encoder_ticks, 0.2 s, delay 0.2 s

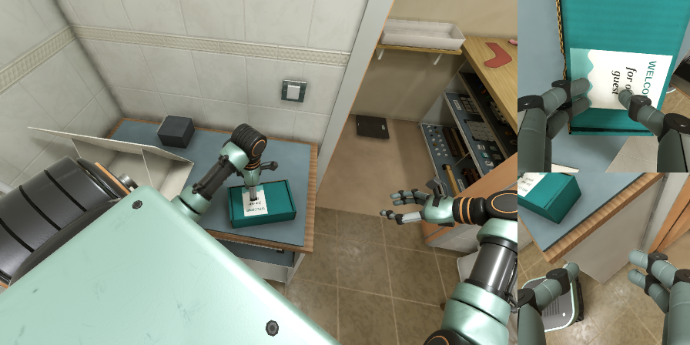R joints 31 -1 72 43 -98 21, 585 -63 184, 3 69 -72, 98 -16 -12, 52, tips 0 -35 145, 12 34 146, -12 34 146. L joints 2 18 108 21 -110 54, 414 314 106, -2 -2 -100, -68 -73 3, 30, tips 0 24 145, 12 -23 146, -12 -23 147. Torso joints 858. Base. Head 38 54. Camera 112 48 770, 46 36 -81, 61 -79 0
2403,2031,2872,2537,934,2291,52,0,-35,145,12,34,146,-12,34,146,2068,2258,3281,2287,794,2659,30,0,24,145,12,-23,146,-12,-23,147,858,0,0,2048,2479,2663

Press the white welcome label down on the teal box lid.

2401,2031,2875,2536,933,2291,52,0,-36,145,12,34,146,-12,34,146,2092,2207,3230,2232,814,2630,31,0,24,146,12,-23,147,-12,-23,146,858,0,0,2048,2479,2663
